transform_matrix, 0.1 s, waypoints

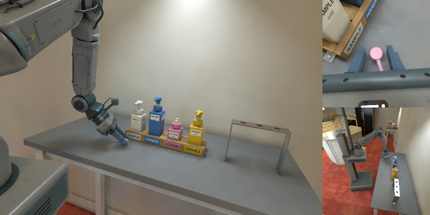R 536 -151 25, 15 -69 -71, -98 -22 1, 42. Base. Camera -173 -338 367, 96 7 -26, 9 -99 8
matrix: 0.165 -0.975 0.148 0.536 -0.686 -0.221 -0.694 -0.151 0.709 0.013 -0.705 0.025; gripper: 0.042
base: 0.000 0.000 0.000

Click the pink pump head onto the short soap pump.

matrix: 0.161 -0.976 0.145 0.537 -0.687 -0.216 -0.694 -0.151 0.709 0.012 -0.705 0.026; gripper: 0.015
